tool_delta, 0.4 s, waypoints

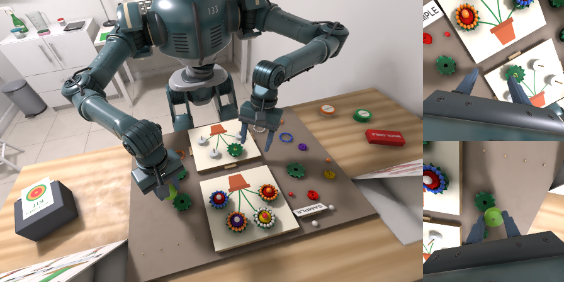R -161 486 271, 0 100 0, -79 0 -61, 39. L 94 467 408, -12 97 -21, -88 0 48, 65. Base. Camera 568, -6 74 67, 100 9 0

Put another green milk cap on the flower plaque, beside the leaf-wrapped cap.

R473361472501499499491 L482375527500474500500 B500500500
